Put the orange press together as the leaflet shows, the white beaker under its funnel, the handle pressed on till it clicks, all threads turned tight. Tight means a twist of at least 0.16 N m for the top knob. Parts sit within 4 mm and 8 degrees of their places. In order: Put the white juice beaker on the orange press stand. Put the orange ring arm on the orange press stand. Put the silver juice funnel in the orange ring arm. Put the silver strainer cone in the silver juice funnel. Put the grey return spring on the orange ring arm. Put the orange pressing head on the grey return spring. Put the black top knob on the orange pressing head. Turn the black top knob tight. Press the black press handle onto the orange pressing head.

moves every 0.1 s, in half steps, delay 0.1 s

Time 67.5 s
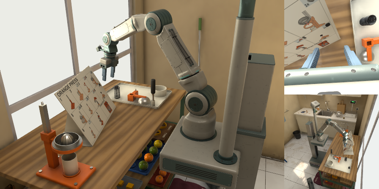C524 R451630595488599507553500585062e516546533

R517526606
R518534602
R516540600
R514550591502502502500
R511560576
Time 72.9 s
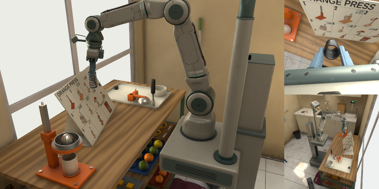C524 R441600522486599500493499600038e535530504

R459460400
R457462402
R455464401
R453466401498498500500
R450470403
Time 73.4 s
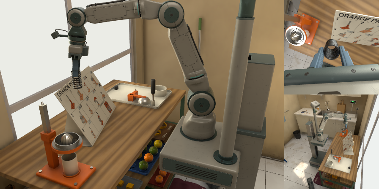C524 R430590495486599500492498600038e527532499

R448476406
R450482413
R463488430
R476494451
R487498475
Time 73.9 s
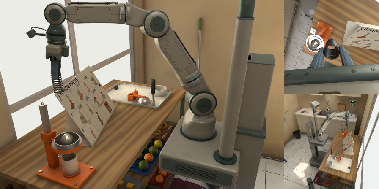C524 R418585472486599500492499600038e510541491

hold
hold
hold
hold
hold
R492498488500500502500
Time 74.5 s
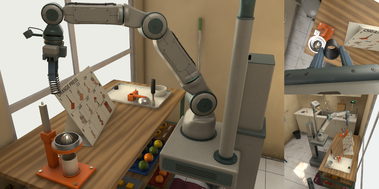C524 R417585471486599500492499600038e510541490

R483500474
R473504457501500506500
R467508447500500508500
R470514452
R477522464
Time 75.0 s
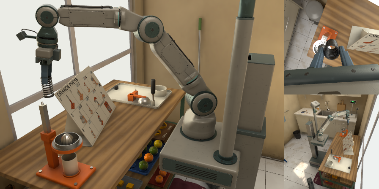C524 R411586461481598500492499600038e503546485

R488524481
R497520493
R502518500
R500518502
R500510502
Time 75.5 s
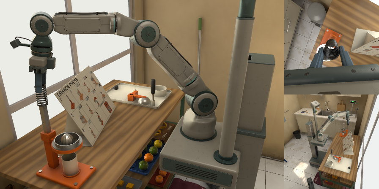C524 R409591457481598500492499600038e502547484

hold
hold
hold
R500514500
R500532500
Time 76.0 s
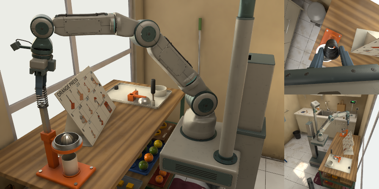C524 R408593457481598500492499600038e502547484

R502552500
R502564500500502500500
R502572500
R502574502
R503566503
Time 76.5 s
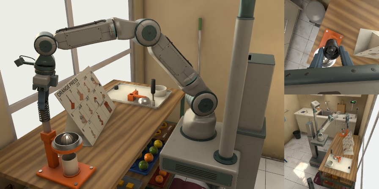C524 R408611457481598499492499600038e503547485

R505552503
R503536503
R503524503
R503512503
hold
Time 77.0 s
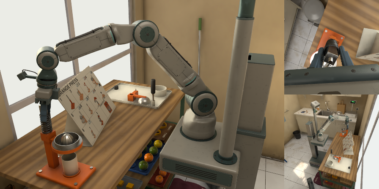C524 R408620457481598500492499600038e502548485

hold
R502498500500500500500
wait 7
R502498500500500500518
hold
R500500500
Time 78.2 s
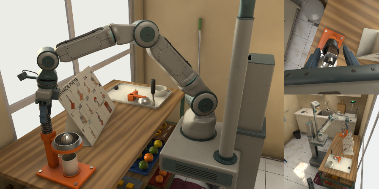C524 R408620457481598499492499600056e502548485

R500490502
R502470502502500500500
R503448503
R502436500
R500430502
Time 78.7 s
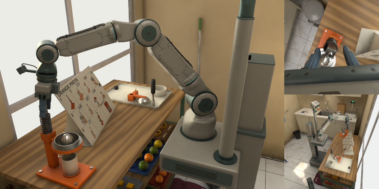C524 R409610457480598500492498600056e503546485

R500428502
R509436516
R518448537
R530466564500502498500
R543486584
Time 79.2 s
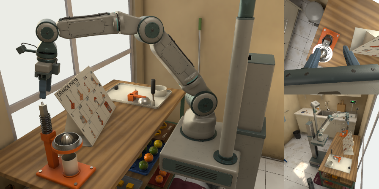C524 R412595465481598500493498600056e508543488

R548502595500504498500
R551510600498506498500
R550516597498508498500
R548520597501510496500
R548522595501510496500
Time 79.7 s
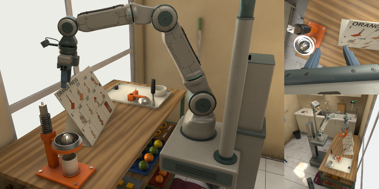C524 R425598491483599501499499600056e522534497

R548524597501510496489
R550526597499510496500
R550526595499510496500
R548528595501510496500
R548528595501510496500
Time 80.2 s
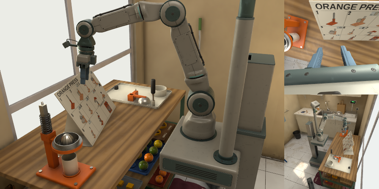C524 R438605516487599502508499600045e531531502

R548528597501510496500
R548530595499510496500
R548532595499510496500
R548532595499510496500
R548532595501510496500
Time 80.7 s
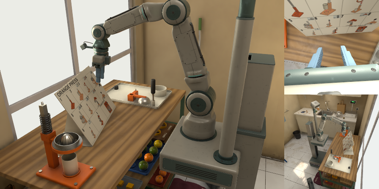C524 R450613539490599502516500599045e534530506

R546532595501510496500
R547532593499510496500
R548534595498510498500
R548536595500510498500
R549536593501510496500
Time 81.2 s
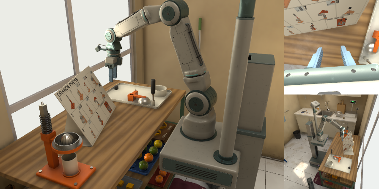C524 R462622565493600502525500597045e533532514

R547536591499510496500
R547538593499510496500
R547540593499510496500
R545542590498510498500
R545544590500510498500
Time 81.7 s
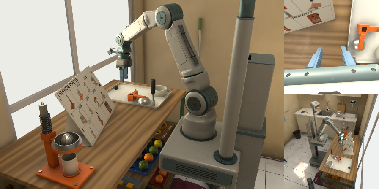C524 R476633592497600501534500594045e528539529

R546548588500508498500
R544552586498508498500
R543558584498506498500
R538566574500504498500
R530574558
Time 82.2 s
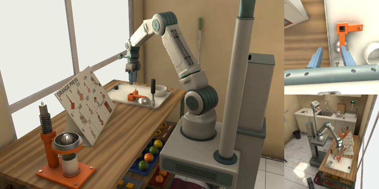C524 R487648614500600499540501592045e525549546

R520570539502502500500
R510556521
R505534507
R502514500
hold
